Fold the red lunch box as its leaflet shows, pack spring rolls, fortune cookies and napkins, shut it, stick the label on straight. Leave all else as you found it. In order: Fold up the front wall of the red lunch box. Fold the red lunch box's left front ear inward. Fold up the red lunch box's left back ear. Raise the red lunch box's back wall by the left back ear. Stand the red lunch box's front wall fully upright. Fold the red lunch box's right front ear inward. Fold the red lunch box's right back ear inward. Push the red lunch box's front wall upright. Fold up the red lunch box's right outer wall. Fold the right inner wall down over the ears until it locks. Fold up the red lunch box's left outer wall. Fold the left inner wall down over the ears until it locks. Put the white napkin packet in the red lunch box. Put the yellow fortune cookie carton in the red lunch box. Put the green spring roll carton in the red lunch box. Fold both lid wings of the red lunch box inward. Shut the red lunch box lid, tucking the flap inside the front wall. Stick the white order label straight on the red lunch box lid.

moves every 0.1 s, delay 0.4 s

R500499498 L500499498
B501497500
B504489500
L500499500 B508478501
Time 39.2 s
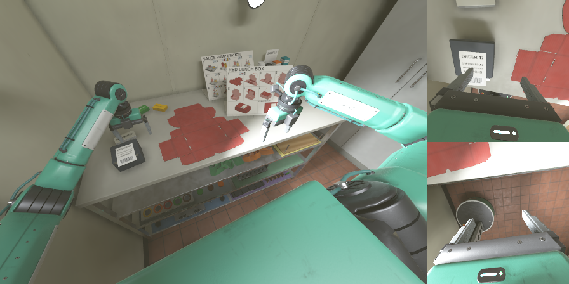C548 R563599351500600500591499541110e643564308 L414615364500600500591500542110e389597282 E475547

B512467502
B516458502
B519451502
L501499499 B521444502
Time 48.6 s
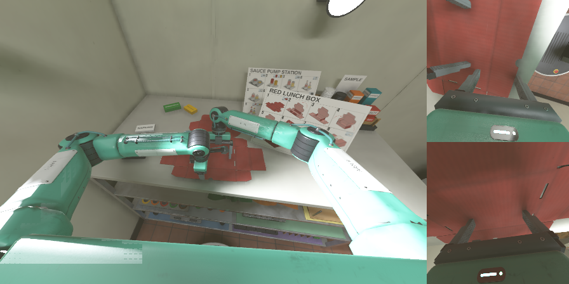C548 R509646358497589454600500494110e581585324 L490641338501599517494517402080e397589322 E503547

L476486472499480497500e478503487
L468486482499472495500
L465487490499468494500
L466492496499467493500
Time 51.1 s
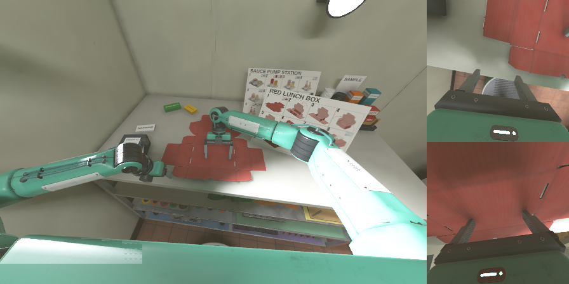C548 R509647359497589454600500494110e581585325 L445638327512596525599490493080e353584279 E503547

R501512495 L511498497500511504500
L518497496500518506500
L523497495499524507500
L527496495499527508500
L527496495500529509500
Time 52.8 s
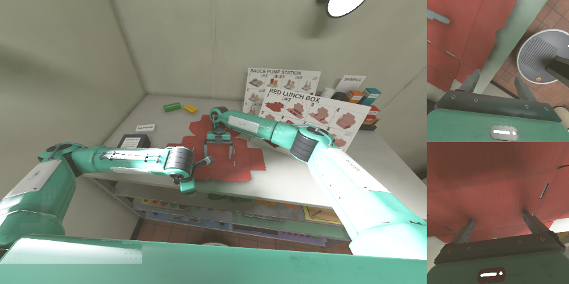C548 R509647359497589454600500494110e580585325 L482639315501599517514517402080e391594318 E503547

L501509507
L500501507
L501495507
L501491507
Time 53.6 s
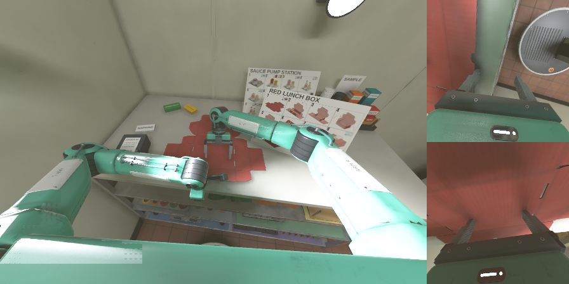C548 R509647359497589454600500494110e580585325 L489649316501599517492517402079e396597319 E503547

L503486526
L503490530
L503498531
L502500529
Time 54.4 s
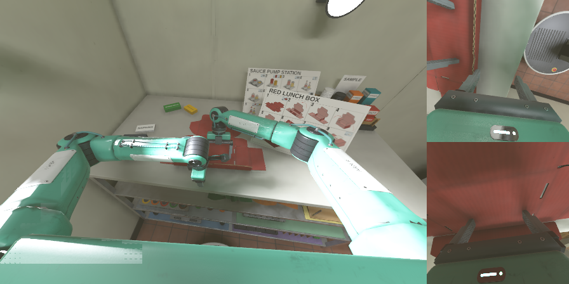C547 R509647359497589454600500494110e580585325 L490638330501598517492517402079e397588323 E503547

L500502501500499500500
L499493487498499500500
L498489474497500500500
L496490466497499500500
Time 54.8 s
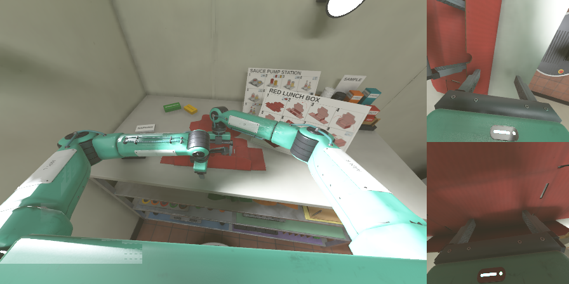C547 R509646359497589454600500493110e580585325 L491640339502598520492520402080e397588323 E503547

L491491465498494499500
L484489468499488498500
L475487478499479497500
L470486488499473495500e471495483
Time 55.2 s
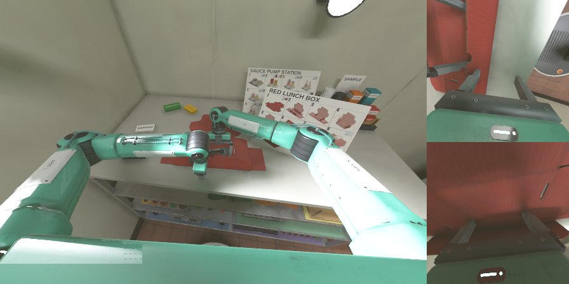C548 R509646359497589454600500493110e580585325 L490638335502598519492519402080e397588323 E503547

L468489494499470494500e466497478
L469493498500469494500e467499476
L471498501500469493500
L473500504500470493500
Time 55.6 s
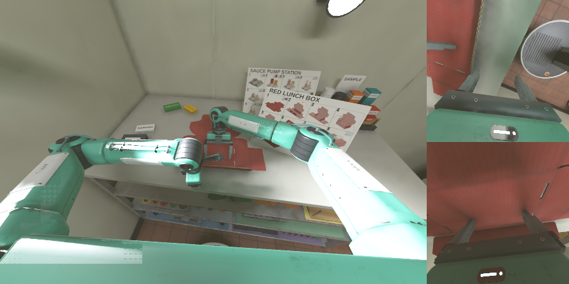C548 R509646359497589454600500493110e580585325 L483634322502598518511517402080e391589319 E503547

L473502505499470493500
L474503506499470492500
L473505507500470492500
L472507509501471492500
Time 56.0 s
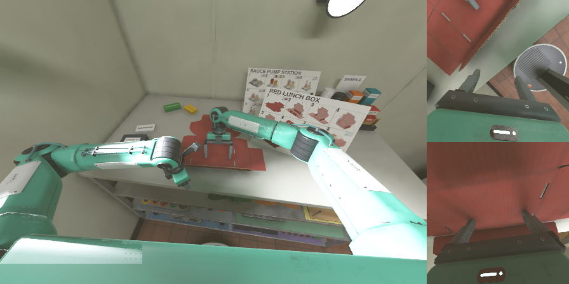C548 R509647359497589454600500493110e580585325 L470631321504598518555513417080e376588309 E503547

L473510512501473491500
L475512514501475491500
L480510512501481493500
L487507509501487495500
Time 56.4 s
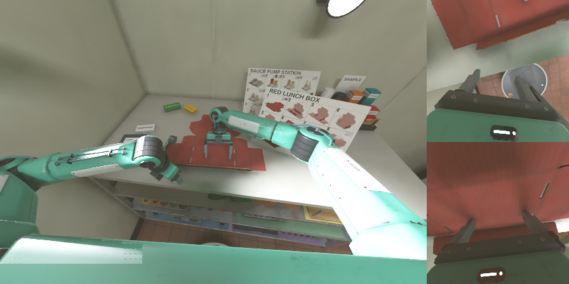C548 R509647359497589454600500493110e581585325 L456633325507598520590502455080e361587292 E503547

L494504504500493497500
hold
hold
hold
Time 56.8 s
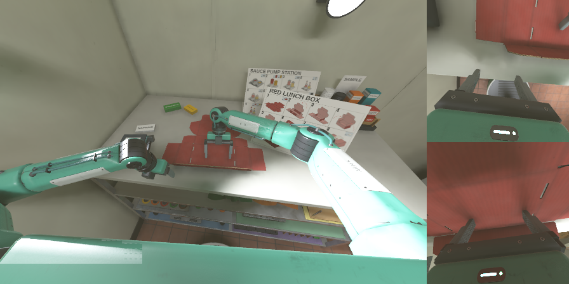C547 R509647359497589454600500494110e581585325 L447637330511596524599492485080e355585282 E503547

L502505508
L502510517
L502510525500501500500
L502506529499501501500e510503517
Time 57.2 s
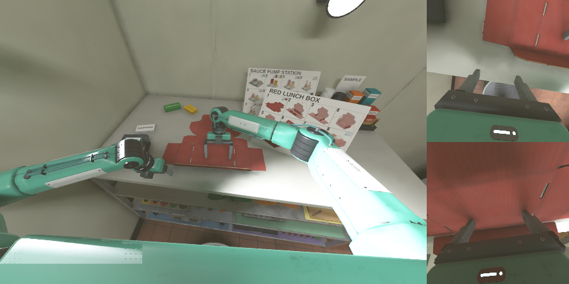C547 R509647359497589454600500493110e581585325 L445638331513596525599489491080e353585280 E503547

L504500532496501501500
L506494533495501501500
L511494530493500501500
L518495527492500501500
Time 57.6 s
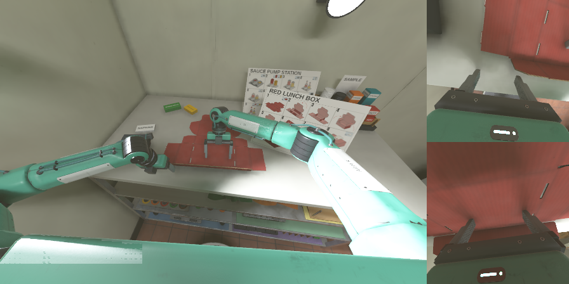C547 R509647359497589454600500493110e581585325 L446642341512596524599490490080e357587285 E503547

L526497521493500501500
L531498514493500501500
L533500504492500501500
L534501496491500501500
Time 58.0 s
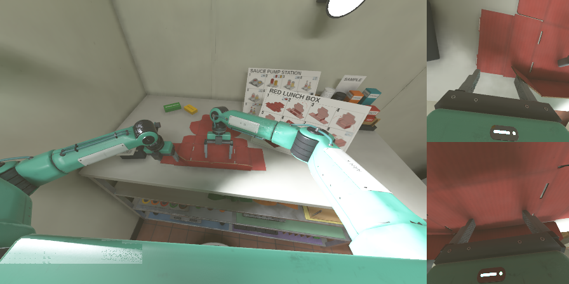C547 R509647359497589454600500493110e581585325 L449640352512598515599490490080e363588294 E503547

L530502488492500501500
L524504484494500500500
L518505483496501500500
L511504486e506502503
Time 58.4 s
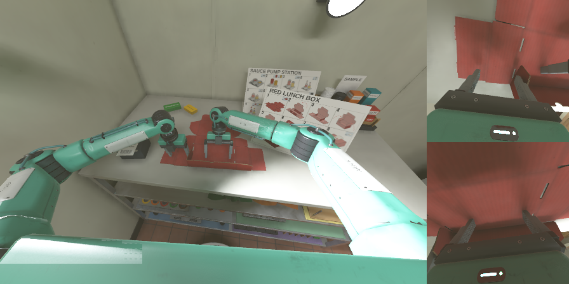C548 R509647359497589454600500493110e581585325 L462640357511599502599490491080e375592306 E503547

L500500498499500500500
R500512494 L489495511500499500500
R500512488 L479492515505499500500
R501511481 L473490512510500499500
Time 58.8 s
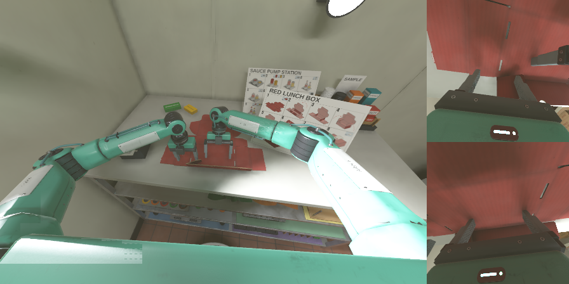C548 R509647359497589454600500493110e580585325 L471641350510599494599490491080e383595311 E503547

R501511474 L469489503513500499500
R502510472 L470489499514499499500
R502509472 L481493512506500500500
R502509474 L496499529496500502500
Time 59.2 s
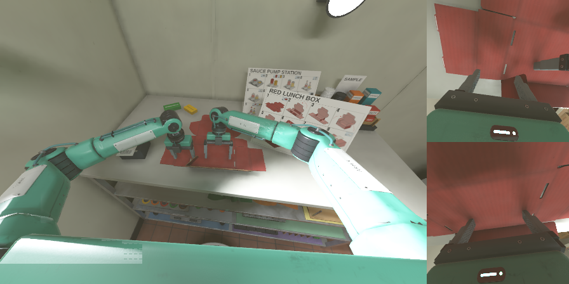C548 R509647357497589454600500494110e581585324 L465639354510599499599490492080e381593310 E503547

R502508478 L512503541492500503500
R503507481 L522507542492500503500e540501535
R503502491503501500500 L523511534494500502500
R503498501508502500500 L519515525496500501500
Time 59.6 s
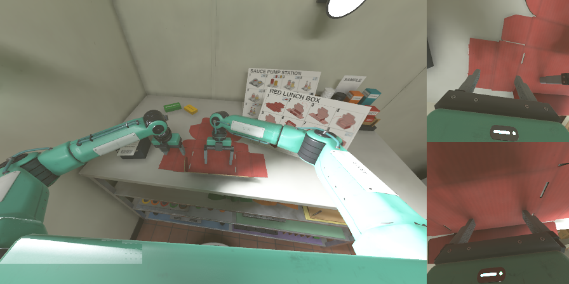C547 R509647348498589455600500494110e588587323 L456636361511599510599490491080e373590305 E503547

R502496505515502500500 L511517513
R501496504521501499500 L504518504
R501498501526501498500 L501515499
R500499500526501498500 L500511498
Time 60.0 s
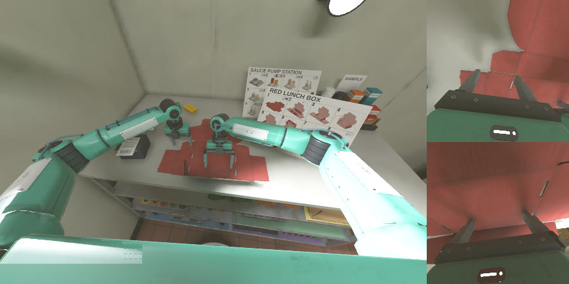C548 R509646344497591458600500493110e590587321 L463640375508600500599492492080e385590314 E503547

R500501499523500499500
R501504500519500499500 L500504499
R501508500514500499500
R500510499508500500500
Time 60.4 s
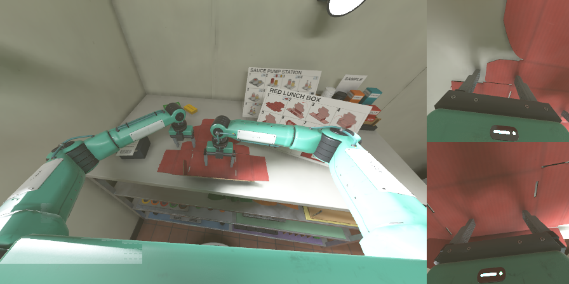C548 R510645346500600490600499491110e596582321 L465647377508600499599492492080e390593316 E503547

R499507499504500500500
hold
hold
R500511499 L503502501
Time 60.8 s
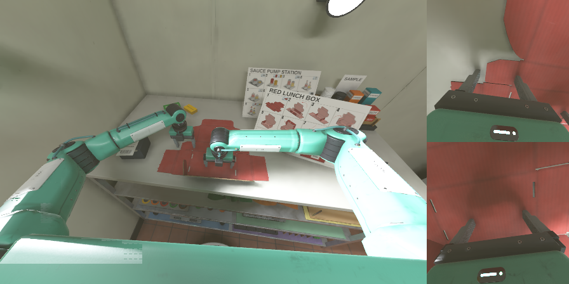C548 R510647347502599516600500491110e598581321 L465647378507600500599493492080e390593317 E503547

R500515499 L506501503499501499500
R500516499 L509500503
L509499503
L508499502
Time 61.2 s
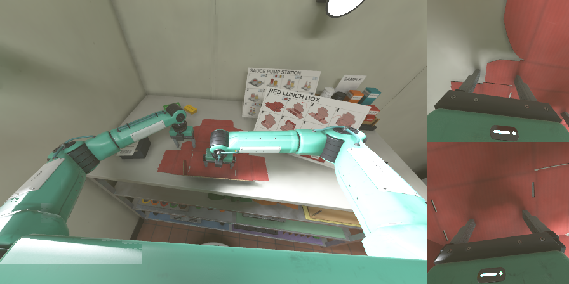C547 R510647347502598518600499491110e598581321 L465647378506600500599494492080e391593318 E503547

L508499500
L508499499
L509499499
L509496499
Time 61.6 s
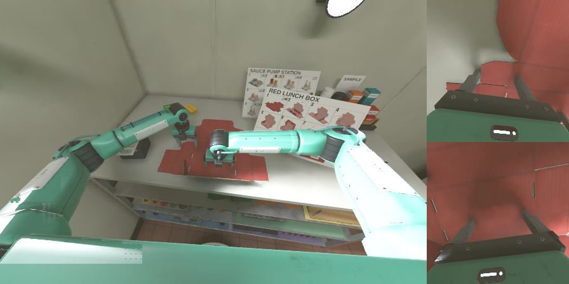C547 R510647348502598518600499491110e598581322 L468647379507600499599493491081e394594319 E503547

L510493499
L511490498
R499516499 L512487498
L515484497500501497500
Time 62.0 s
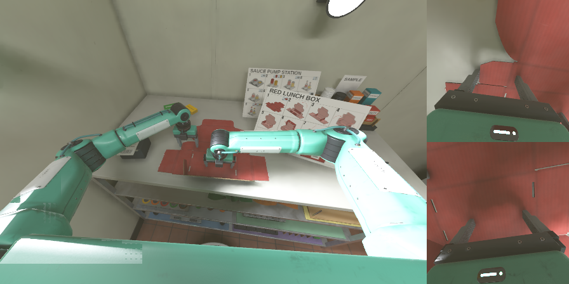C547 R510647348502598518600499491110e599581321 L469647379506600499599494491082e395593320 E503547

L519481497499501497500
L524481496496501497500e514492510
L529483496491501498500
L535490496487501498500
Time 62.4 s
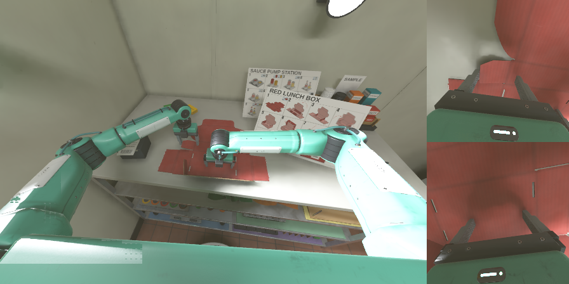C547 R510647347502598518600499490109e599581321 L470642380505600499599495491082e395592321 E503547

L540498496484501498500
L541509495483501497500
L538519496483501497500
L530528497484501497500
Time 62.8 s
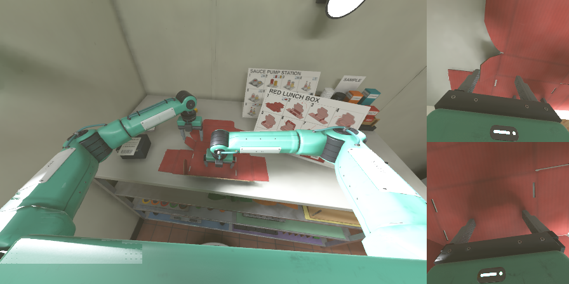C547 R510648348502598518600499490109e599581322 L477633379503600491600496491082e401588326 E503547

L520533498487500497500
L509532499491500498500
L508514499495501497500
L501498499496501498500
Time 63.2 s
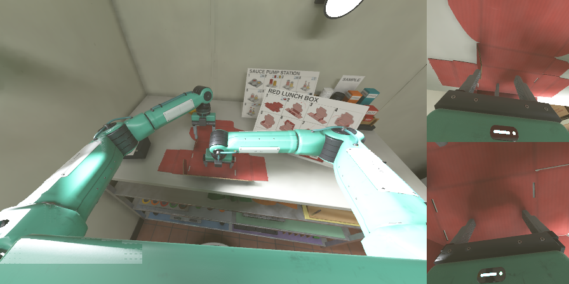C547 R509648349502598519600500491109e597581323 L493631378502595469600495492078e420586333 E503547

L491487500496500500500e497487504
L479481502495500500500e489478507
L469482504493500501500e486475506
L463493506491501503500e492477504
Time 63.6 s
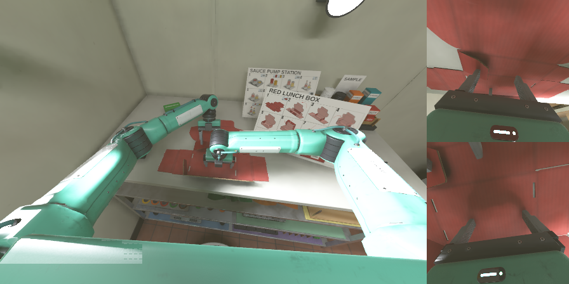C547 R509647347502598518600499490109e598581322 L497640376503590456599492492080e432590332 E503547

R500515499 L463504506492502505500e500482505
R500509500 L470508506494502506500e506488503
R500503500 L479507505496501505500e509496502
R500497499 L490504501e507500502
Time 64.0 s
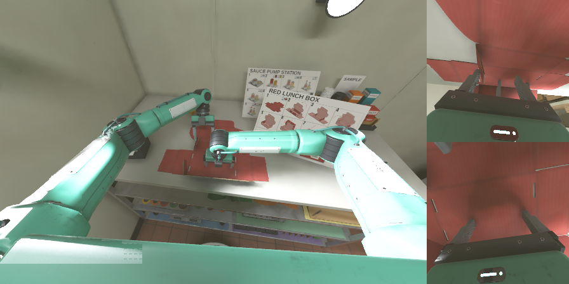C547 R509647347502598518600499490109e598581322 L488634378502586449599493492080e428582334 E503547

R500493499 L496501499499500501500e505500500
R500492499
R500496498
hold
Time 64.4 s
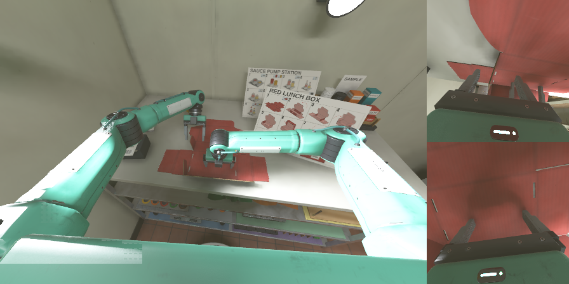C548 R510647347502598517600500491110e598581321 L476637379495581442600500491080e428577334 E503547

hold
hold
L500500498
hold
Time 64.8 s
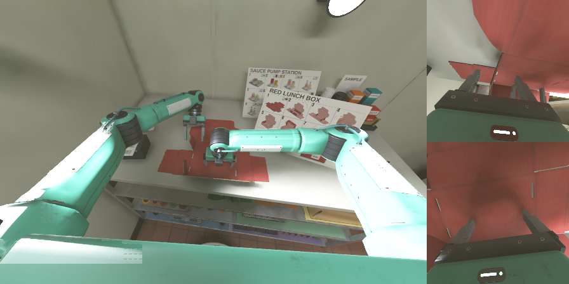C548 R510645346502598518600500491110e599580321 L476637379494581441600500491080e428577334 E503547

hold
R500500498
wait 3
R500489499500500500460 L500499499500501500460
R501479498500501500460 L501499500500501500460
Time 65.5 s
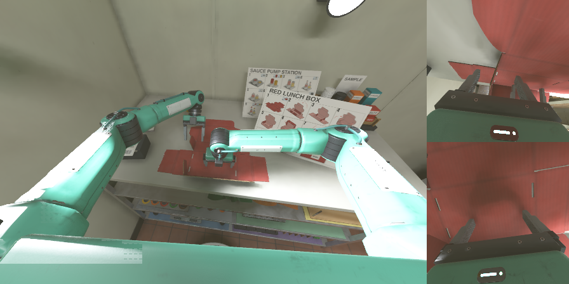C548 R509645346502598518600500491110e599580320 L476638379494581441600500491080e428577334 E503547

R502473494501509503460 L501499500501501500460
R503474490501519506462 L500499499501500500460
R504479486502524508500 L500499498500500500470
R504485485502526508500
R504487485502526508500
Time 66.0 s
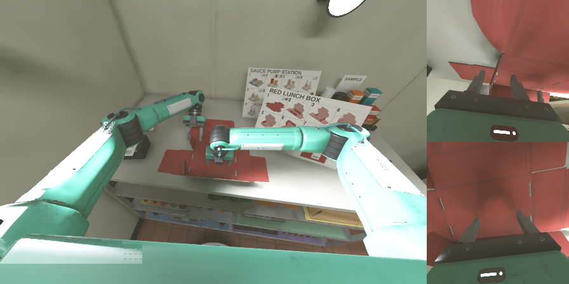C548 R510641346502598517600500491074e599577321 L476638379494581441599500490048e429577334 E503547

R504487485502526509500
R504487485502527509500
R504487485502527508500
R504489485501526509500 L499499498503500500500
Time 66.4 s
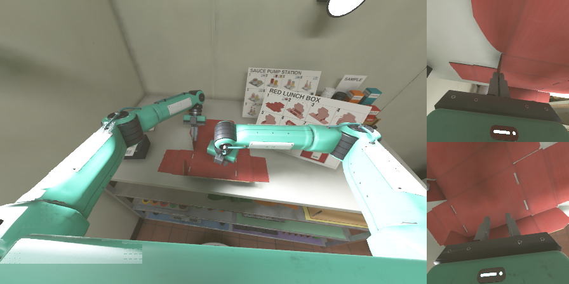C548 R511632341497598521591511459036e604577319 L476638379494581442599500489002e429577334 E503547

R504491485501526509500 L499498496506500499500
R504496483501526510500 L499497494511500499500
R503500482501526510500 L499497493514500498500
R502505481500526511500 L498497492516500498500
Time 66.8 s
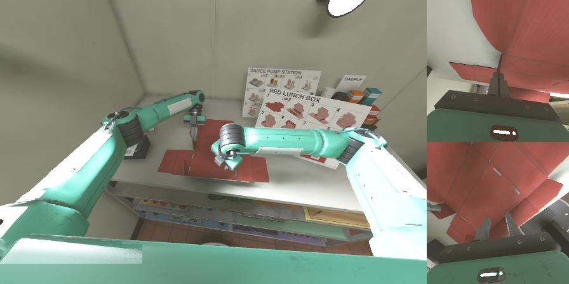C548 R513626335494596526565523428036e607580316 L476638380494581442599500489002e429577334 E503547

R502509482500525512500 L499498492517500498500e468493493
R503513486500521511500 L499498492518500498500
R503517490500517508500 L499499491518501499500
R501520498500510504500 L499500491518501499500
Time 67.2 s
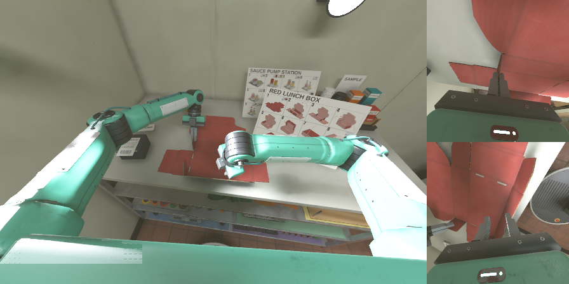C548 R514625328491595531529532410036e610586313 L476636378495589454599500490002e418575333 E503547

R500522505 L499501491518500498500
R500521507 L498501491518500498500
R501518506 L498502491518500498500
R501509503 L498503491517500498500
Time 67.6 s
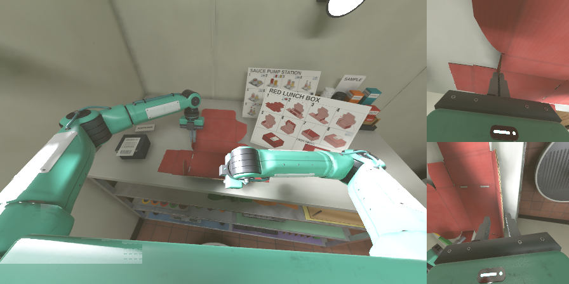C548 R515630322487593535493534406036e613596308 L476635375497598478599500490002e404572330 E503547

R500502501 L499504491517500499500e483499491
L499505491517500499500
L499506491517501499500
L498507491515501499500
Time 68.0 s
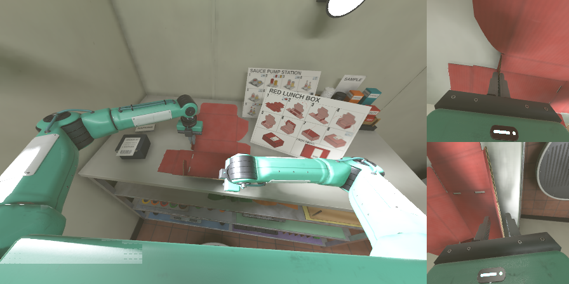C548 R516639325487593535490534406036e614600305 L475634372501600505599500490002e393571325 E503547

L499507492513500499500
L499507494509500499500
L500506495505501500500
hold
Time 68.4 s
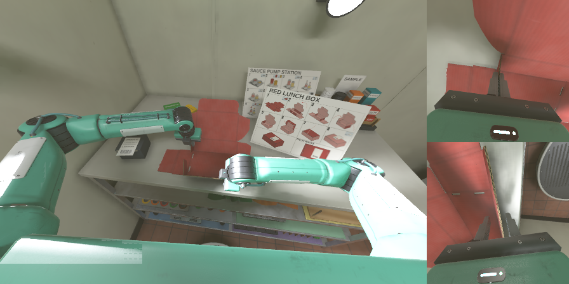C548 R516640325487593535490534406036e614600305 L475633369503595531599500490002e386571321 E503547

L500505498499500500500
hold
hold
R500499499500500501464
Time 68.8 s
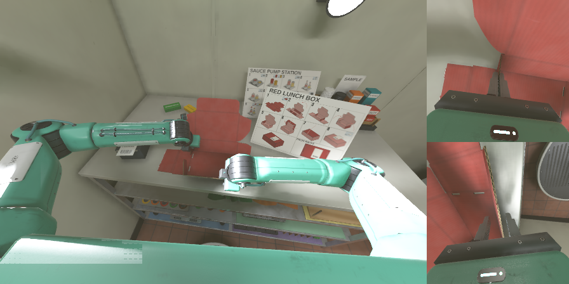C548 R516640325487593535490534406036e614600305 L475634366505588547599500490002e383573319 E503547

hold
hold
hold
hold
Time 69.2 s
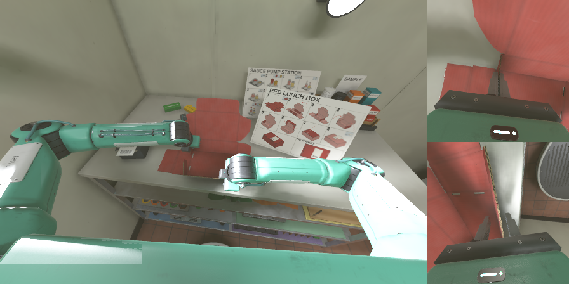C548 R516640325487593535490534406035e614600305 L475634366505588547599500490002e383573318 E503547

hold
R501501498497499499500
R501499501494499500500
R502499503490500500500
R502499504486500500500
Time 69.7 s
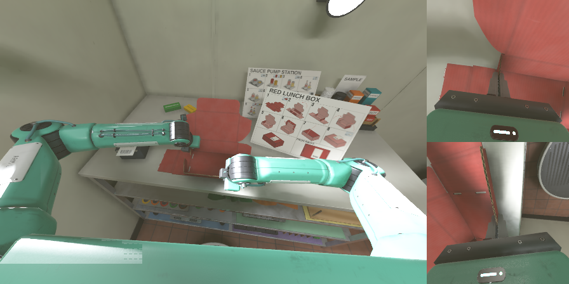C548 R516639326486592536489535407003e615600304 L475634366505588547599499489002e383573318 E503547

R502499505484500500500 L499506499501500501500
R502499505484500500500 L499507498504500500500
R501500504487500500500 L499508497508501500500
R501500502491500500500 L498509496511501500500
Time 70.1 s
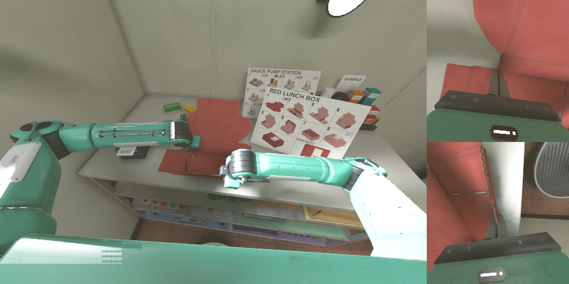C548 R516639327485595529489527404003e615599305 L475634366506588547599499489002e383573318 E503547

R500500500495500499500 L498511495514501499500
L498512494516500499500e497515493
R500500499499499499500 L498514495515500499500
R501500499 L499516496513500500500
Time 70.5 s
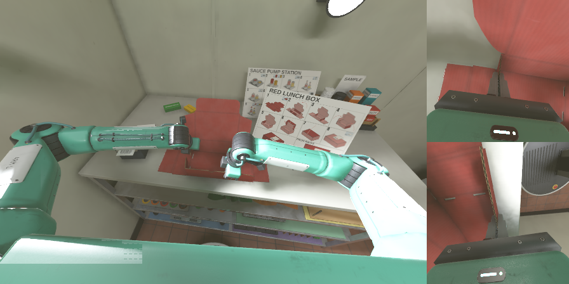C548 R516639329482598507488505401003e615598306 L475634365506584554599499489002e381575317 E503547

L499516497510500500500
L499516499506500500500
L499514501502500501500
L499512502
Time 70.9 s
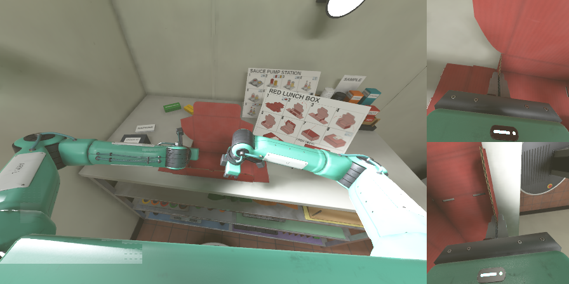C547 R516639330482598503487501401003e615598306 L475637362509567573599499488002e379582314 E503547

hold
hold
R501500499499499499540
R501500499499499499540
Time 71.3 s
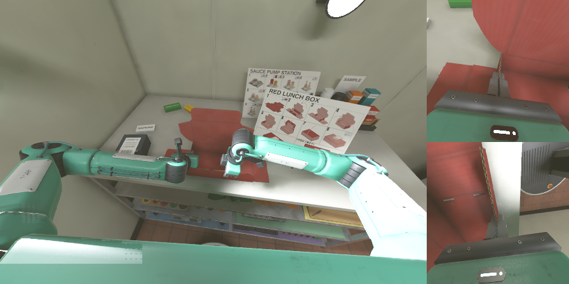C547 R517639330482598503487501401003e615598306 L475638361510556582599499488002e379587312 E503547

R500499500499499499540
R500499500500499499540
R500500500500499500529
hold
hold
